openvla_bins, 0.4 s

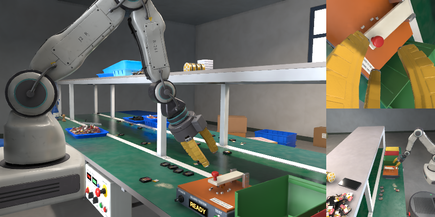R 130 148 788, 55 80 26, 78 -60 20, 47. Camera 377, 1 -100 -8

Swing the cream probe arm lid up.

141 150 132 128 128 124 116
